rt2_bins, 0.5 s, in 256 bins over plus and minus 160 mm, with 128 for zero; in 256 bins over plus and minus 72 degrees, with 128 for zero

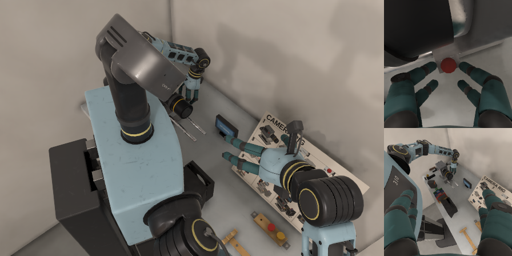R 281 -105 587, 4 84 -54, 96 -18 -22, 112, tips 19 -66 131, 19 66 131, -19 66 131, -19 -66 131. L 346 524 105, -31 0 -95, 0 100 0, 36, tips 19 26 131, 19 -26 131, -19 -26 131, -19 26 131. Base. Camera 19 -397 1113, 23 58 -78, 93 -36 0

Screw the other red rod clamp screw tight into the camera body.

0 128 128 128 128 128 128 0 128 128 128 128 128 128 128 128 128 128 128 128 139 91 197 126 128 99 169 128 129 128 128 127 128 128 127 128 128 128 128 128 128 128
